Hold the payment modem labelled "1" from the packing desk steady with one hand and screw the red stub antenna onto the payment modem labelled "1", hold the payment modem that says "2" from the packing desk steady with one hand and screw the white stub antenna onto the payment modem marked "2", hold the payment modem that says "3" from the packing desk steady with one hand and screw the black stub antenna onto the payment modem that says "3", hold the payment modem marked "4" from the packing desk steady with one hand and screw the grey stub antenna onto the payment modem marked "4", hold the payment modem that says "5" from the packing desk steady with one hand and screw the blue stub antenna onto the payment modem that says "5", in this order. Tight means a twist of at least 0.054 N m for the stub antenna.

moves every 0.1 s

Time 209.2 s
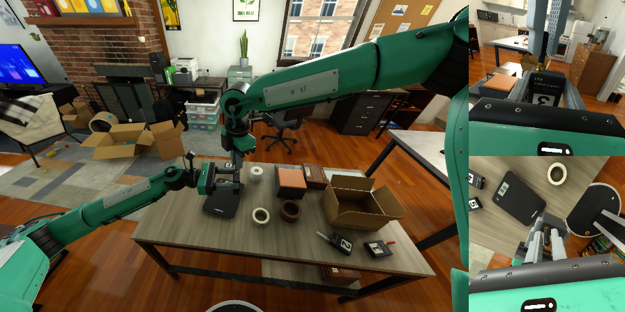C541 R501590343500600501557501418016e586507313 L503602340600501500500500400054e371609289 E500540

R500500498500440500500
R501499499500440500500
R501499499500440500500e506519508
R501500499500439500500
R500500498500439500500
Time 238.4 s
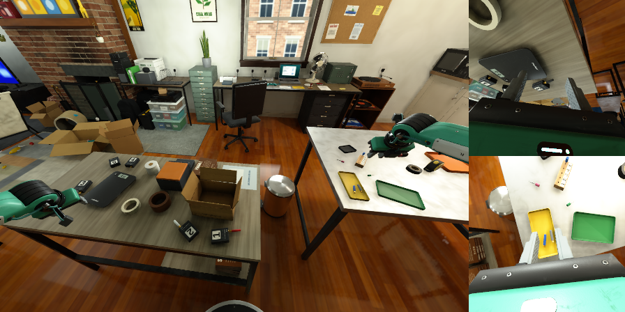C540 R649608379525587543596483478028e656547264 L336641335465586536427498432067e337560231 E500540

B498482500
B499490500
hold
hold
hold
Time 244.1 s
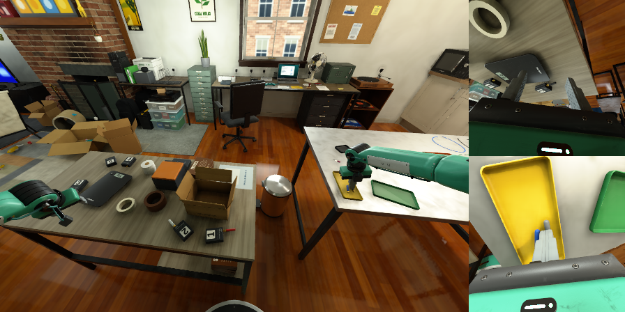C541 R646657375529596495594470483000e640561295 L337641335465587535427498432067e337560231 E500540

R500490497501500504500
R501487494502500507500
R502488492502500511500
R502488491502500513524
R503489491503500513500
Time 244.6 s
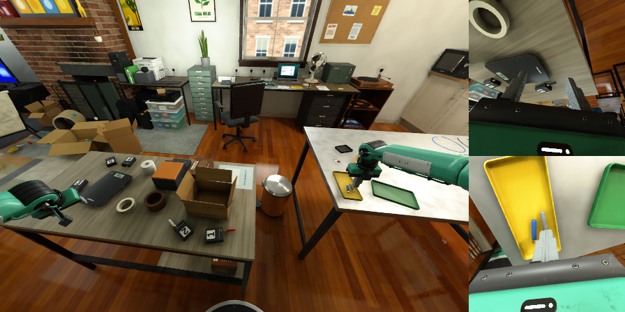C541 R647650372512599498598488482009e646559288 L337641335465587536427498432067e337559231 E500540

R502490492503500512500
R502492493502500510500
R501494495501500506500
hold
hold
hold
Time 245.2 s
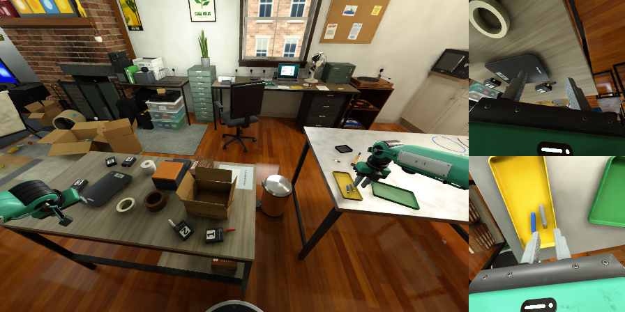C541 R647648370500600500598500482024e650559282 L337641335465587536427498432067e337560231 E500540

R498501500500502500497
R496503501500504500500
R495505502500506500497
R494506502500507500500
R493507503500507500497
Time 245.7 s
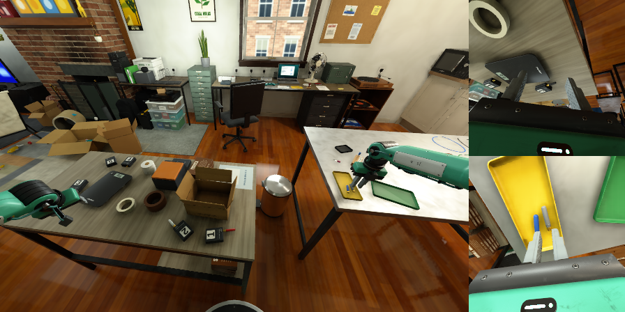C541 R645650371500600500597500474018e649560283 L337641335465587536427498432067e337560231 E500540

R493508503500508500500
R493508503500508500497
R493507502500507500500
R495506501500505500497
R498507500
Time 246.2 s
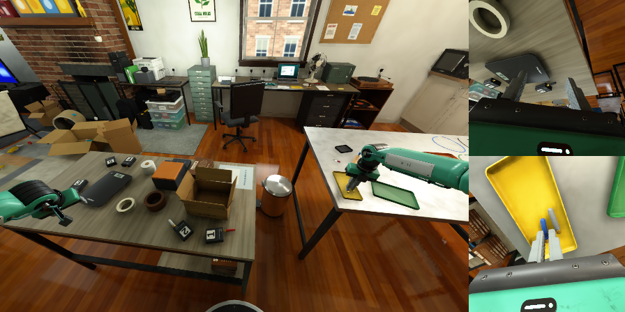C541 R642654373500600500593500462008e647562286 L337641335465587535427498432067e337559231 E500540

R499506500500501501497
R500505499
R499502500500500500500
R498501500
R495501501
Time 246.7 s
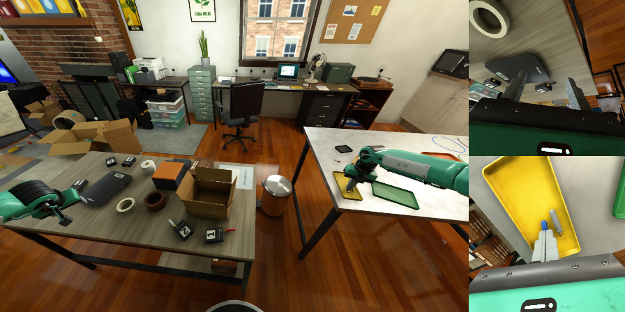C541 R641656373500600500592500461000e646563288 L337641335465587536427498432067e337560231 E500540

R494501502
R495501501e496497506
R497500500e497497504
R499497500
R500494499
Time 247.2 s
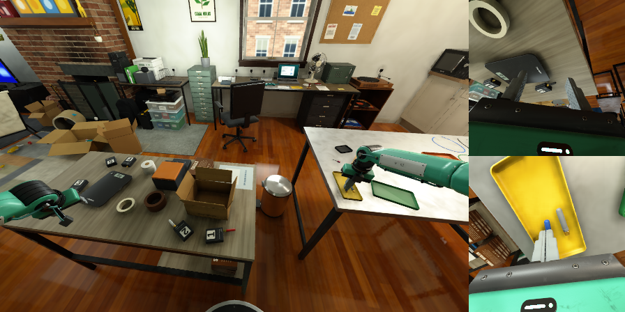C541 R639657374500600499592500461000e645562289 L337642335465587535427498432067e337560231 E500540

R503490497500498500500
R506489495500495500500
R509489494500493500500
R510489494500491500524
R511489493500491500500
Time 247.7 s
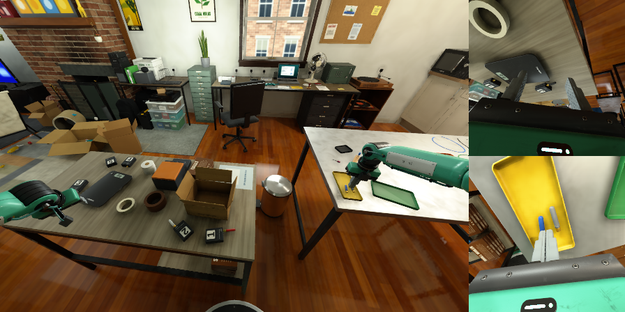C541 R642651372500600499596500471003e647560286 L337642335465587536427498432067e337560231 E500540

R511490493500491500500
R509492494500492500500
R506494496500494500500
R503496497
hold
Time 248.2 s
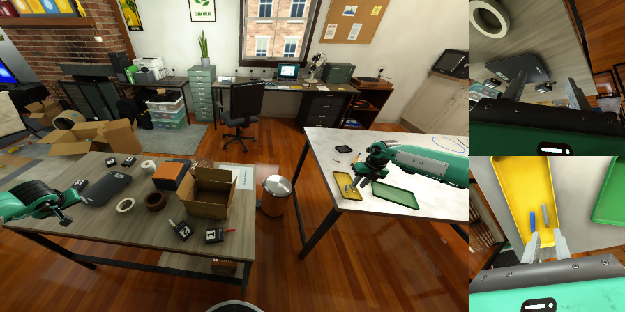C541 R646648370500600499598500482024e649560282 L337642335465587536427498432067e337560231 E500540

hold
hold
R501504503500500500497
R502509506
R502515510501500500497
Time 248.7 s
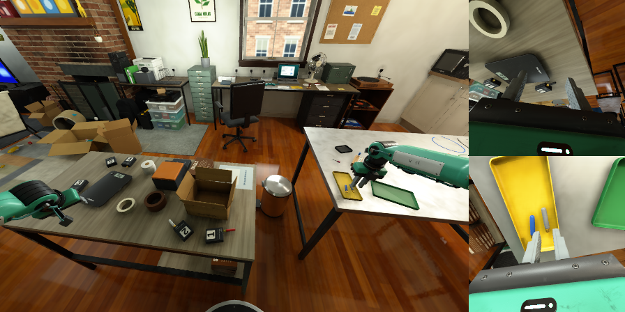C541 R647650371500600499598500482021e648561284 L337642335465587536427498432067e337560231 E500540

R503518511
R502517508501500500496
R501513503
R500509500
R501506499
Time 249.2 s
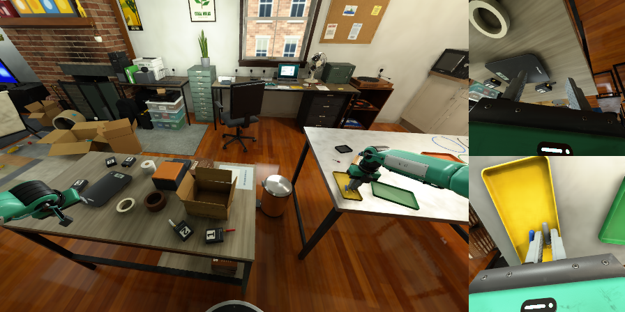C541 R647659375500600500598500482015e645565289 L337642335465587536427498432067e337560231 E500540

hold
R500501499
R500500499500500500497
R500499499
R500499499500500500497
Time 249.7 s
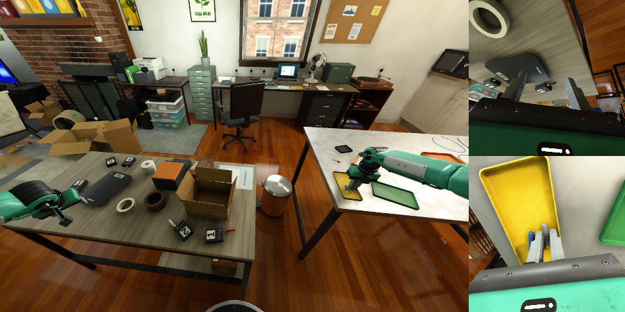C541 R648659375500600500598500482012e645565289 L337642335465587536427498432067e337560231 E500540

R500499499500500500497
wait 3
R500499499500500500497
hold
hold
R500497499
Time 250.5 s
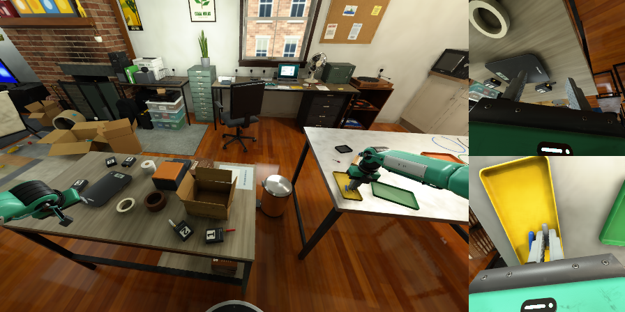C541 R648659375500600500598500482009e645565289 L337642335465587536427498432067e337560231 E500540

R500494499
R500487499
R500480499501500500500
R500472500503500498500
R501466500506500496500e509482487 Le500502502
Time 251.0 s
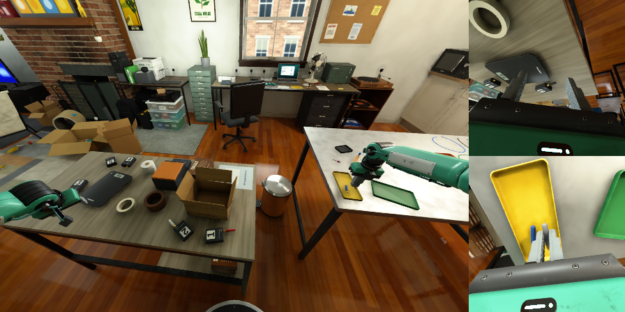C541 R648651375501600502598499482009e647562286 L337642335465587535427498432067e337560231 E500540

R501461502510500494500
R502460502514500492500
R503462503517500490500
R503465503518500489500
R502471503517500490500
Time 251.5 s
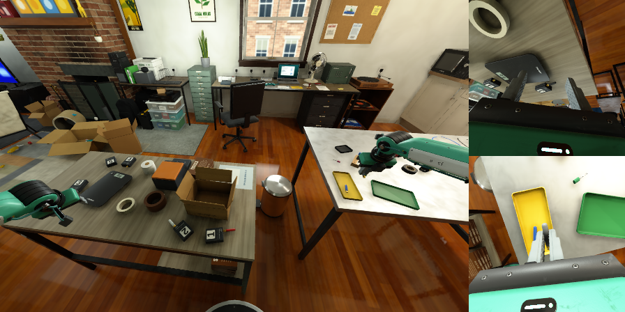C541 R649631377517595528597488481009e654554272 L337641335465587536427498432067e337560231 E500540

R502476503514500492500
R501483502510500495500
R501489501506500497500
R501495500503500498500
hold
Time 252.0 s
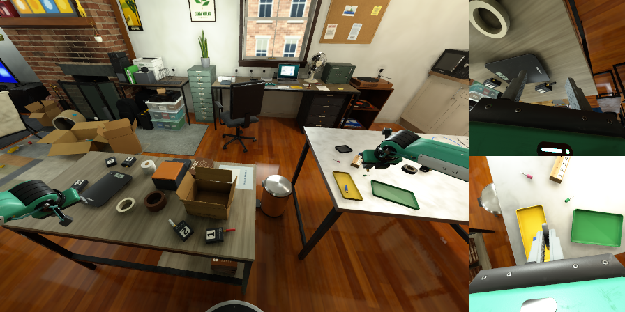C541 R649623378525587543596483478009e657554266 L337641335465587536427498432067e337560231 E500540

hold
hold
hold
B500501499
B498506495
B496513490
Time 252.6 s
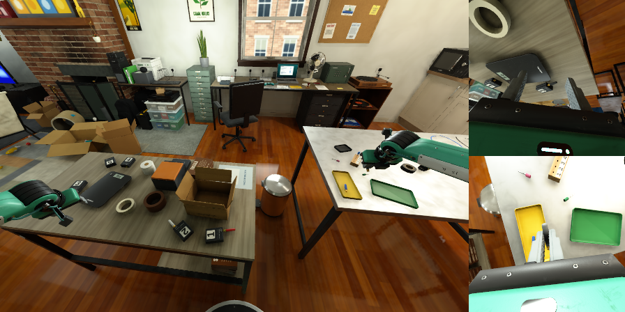C541 R649623378525587543596483478009e656554265 L336641335465587535427498432067e337560231 E500540

B494519485
B492526481
B490532476
R498498499 B489538470
B488543466
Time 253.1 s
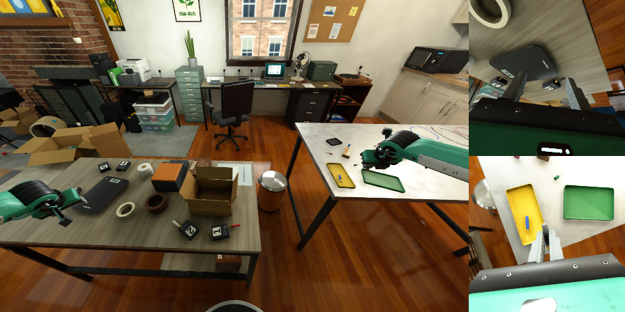C541 R649623378525587543596483478009e658554268 L336641335465587536427498432067e339560230 E500540

B486549462
B485554459
B484558455
B483562452
B482565450
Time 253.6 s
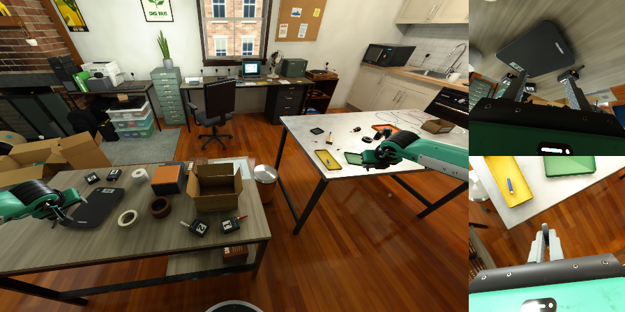C541 R649623378525587543596483478009e659554270 L336641335465587536427498432067e340560229 E500540

B482568448
B481569447
B481571446
B481571445
B481571445
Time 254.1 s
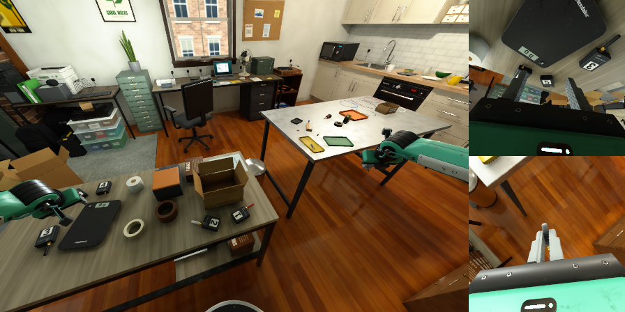C540 R649623379525587543596483478009e657554266 L337641336465587536427498432067e337560232 E500540

B481570446
B482570447
B482567448
B483564450
B483561453
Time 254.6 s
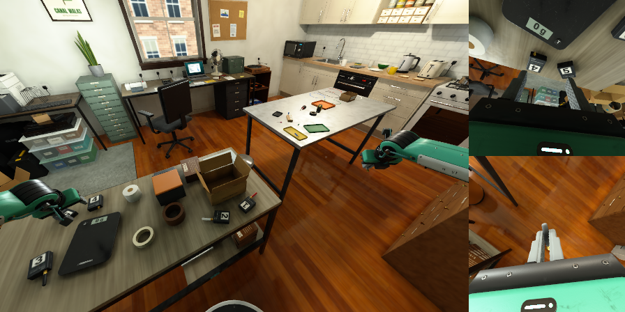C540 R649623379526587543596482478009e657554266 L337642336465587536427498432067e338560232 E500540

B484557456
B485553459
B487548463
B488542467
B489536472
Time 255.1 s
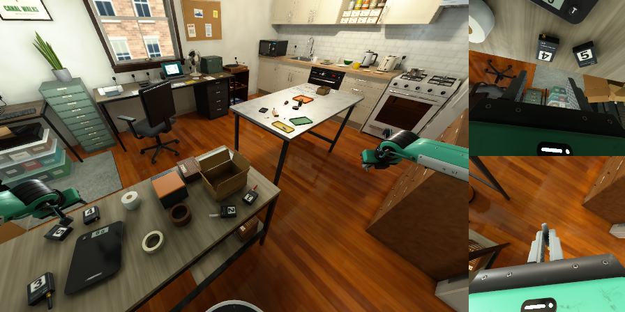C540 R650623379526587543596482478009e659554268 L337642336465587535427499432067e340560231 E500540

B491531476
B493525481
B495518486
B496511492
hold
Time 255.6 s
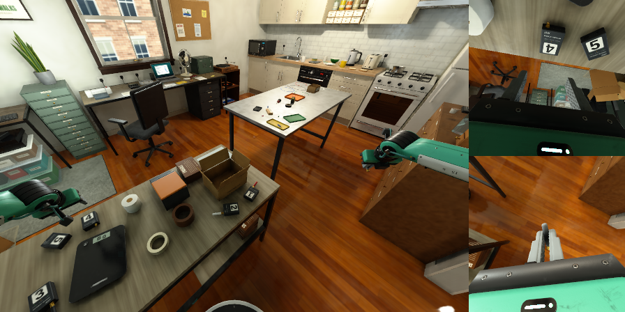C541 R650623378526587543596482478009e658554266 L337642335465587535427498432067e338560231 E500540

hold
hold
hold
hold
hold
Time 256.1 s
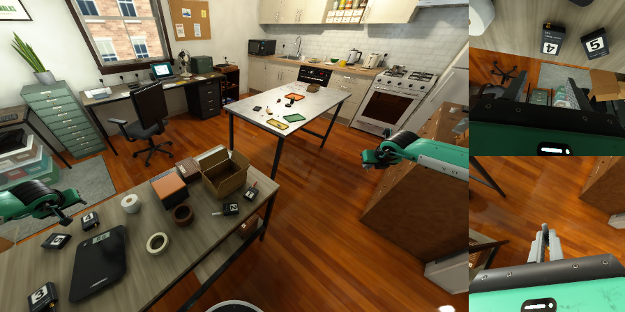C541 R649623378526587543596482478009e657554266 L337642335465587535427498432067e337560231 E500540

L500501499498500498513
L500504499496500496500
L499509500493500493500
L498513499490500490500
L498517499486501487500
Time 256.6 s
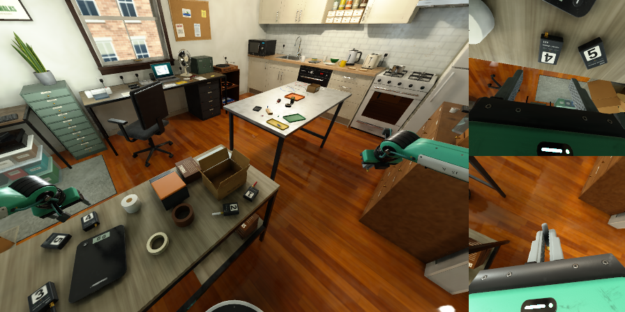C541 R649623378526587543596482478009e657554266 L336645335474593526427499432080e337561235 E500540

L497521499484501485500
L498524500485500485500
L499526500487500487500
L500526499491500491500
L500526499495500495500
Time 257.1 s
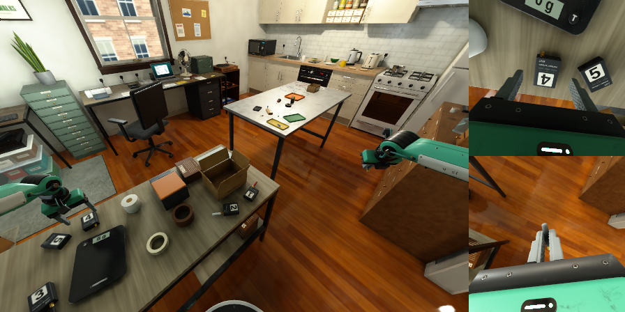C541 R649623378526587543596482478009e657554265 L335660335499600502426500432080e339568248 E500540

L500523498497500497500
L500518499
L500512499
L500507499
L500502499
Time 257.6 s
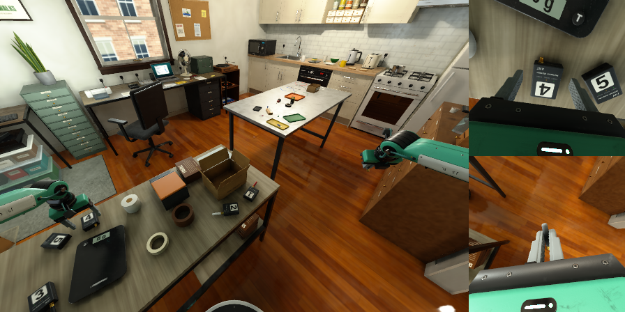C541 R649623378526587543596482478009e657554265 L335668335500600500426500432080e340571252 E500540

hold
hold
L501502498
L501506497501499501500
L501510498
L500513498
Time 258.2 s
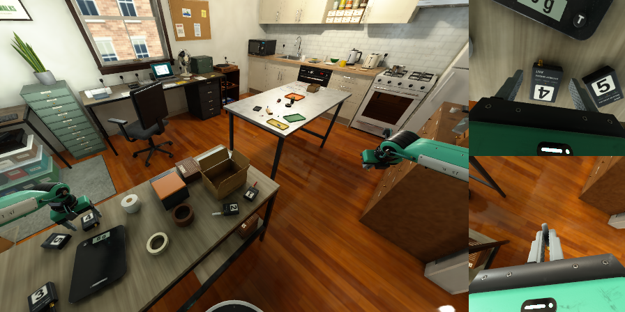C541 R649623378526587543596482478009e657554266 L335671335499600500427500432080e340572252 E500540

L500514499
L500513499
L500508499
L500503499
hold
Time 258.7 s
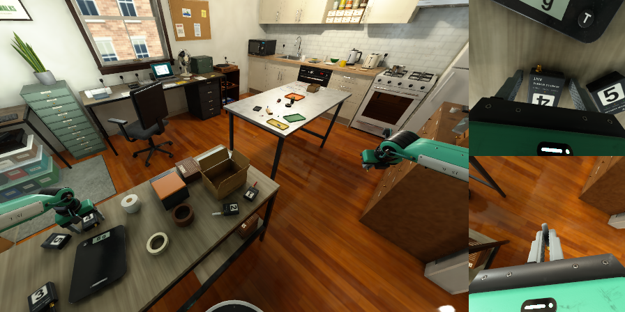C541 R649623378526587543596482478009e657554265 L335676334499600500427500432080e341574254 E500540

hold
L501499500500500500460
L501499500500500500460
L500499499500500500460
L500499499500500500490
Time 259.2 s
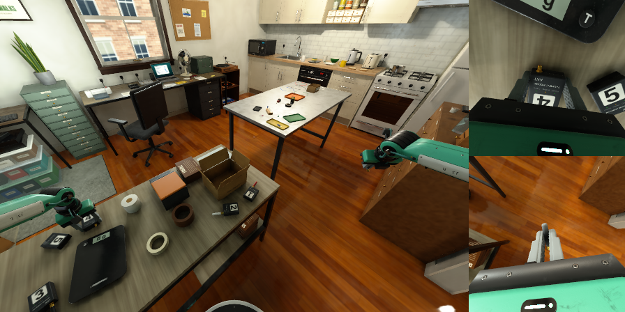C541 R649623378526587543596482478009e657554265 L335677334499600500427500432055e341574254 E500540

L500499499500500500490
L500499499500500500490
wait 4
L500497499
L500493499
L501486500
R500499499 L501478499
R496498498499498501500 L503470499500500499500
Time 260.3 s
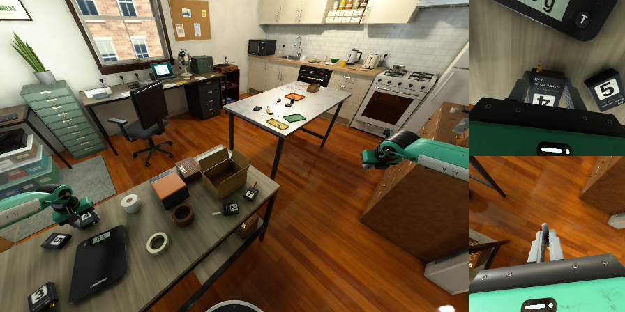C541 R649623378526587543596482478009e657554265 L335671334499600500427500432054e340572252 E500540

R490497497498496502500 L507465499499499498500
R480495494495492504500 L516464499498498495500
R469493492493487507500 L527465499497497493500
R457489490491481510500 L540470499495496489500
R448487488490477512500 L550475499494494487500
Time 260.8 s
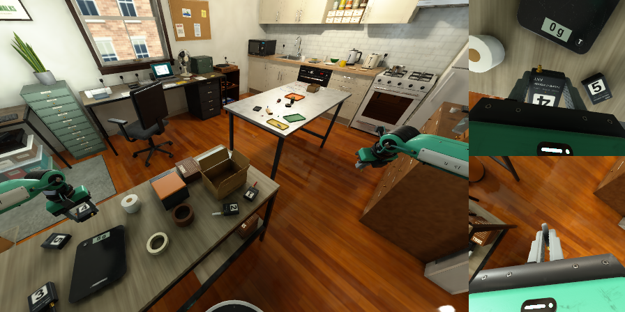C541 R639621376512592538599489495009e657553266 L344655335508600497430504429054e339568249 E500540

R442485487491473513500e496494510 L558479500493493484500e502500512
R439484486492471514500e495494512 L563480500492493483500
R439483486494470515500e495497512 L565480500492493483500
R440483486496468516500e494501515 L565480499493493482500
R441483485498468517500e493502517 L564480499493493482500
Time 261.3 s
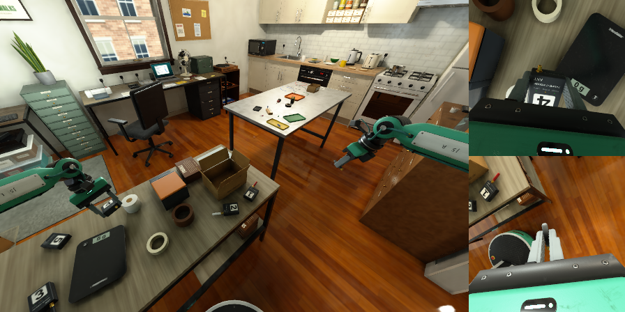C541 R604612368470594519585517549009e655552271 L379643335540591487443513419054e340569254 E500540

R441482485499467518500e491500520 L565479500492492482500
R443482485500467518500 L564480501492492483500
R443481486502467518500 L564479501492493482500
R443482485502468519500 L564479501493492482500
R444482484502468520500 L564478501493492482500e506508516
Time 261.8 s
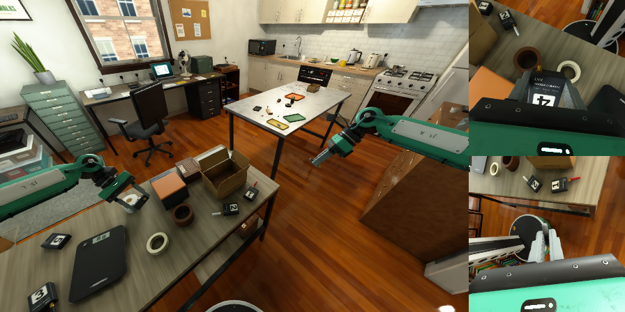C541 R573603361438578491533536587009e649554282 L413633336568571483460517410054e342573261 E500540

R445481483502469521500 L563479501492492483500e507508518
R446481483502470522500 L563478501492492483500
R446480484502471523500e473513536 L563478502493492482500
R446480484501472524500e468514538 L562478502493492482500
R446479484500474526500 L562478502493492482500
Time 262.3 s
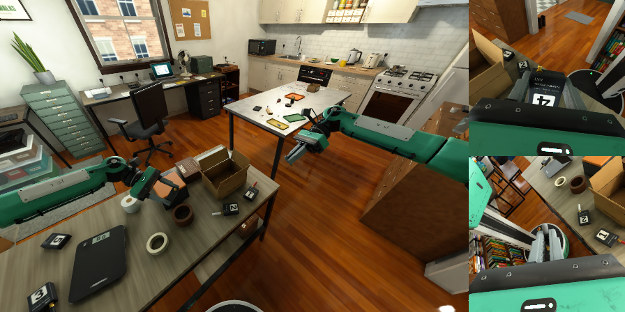C541 R547594353427554458474534590009e636560299 L443622337587547486476515404054e346578269 E500540

R446479483498476528500 L562478502492492482500
R447479484497479528500 L562477502492492482500
R448480485496481527500e455527532 L562477502493492483500e520524524
R452484487496485524500e457524527 L559478502494493484500e522524524
R457489490496489520500e460522521 L556480502494494486500
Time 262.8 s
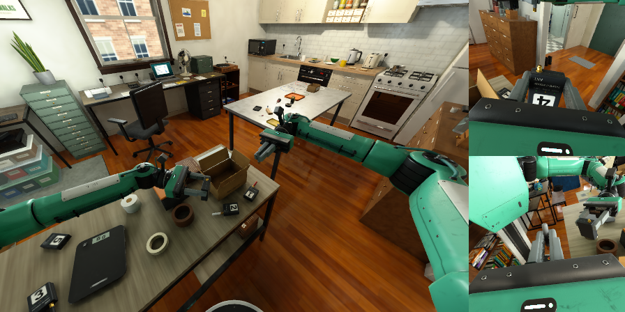C541 R516583345434512426426509567009e615573316 L479609339599514494494506400054e356590281 E500540

R464496493497494514500 L550482502495494489500
R471501495498496509500 L544483501496495492500
R479505496 L534487500498497495500
R485505498 L525491500499499497500
R490504499 L516494500
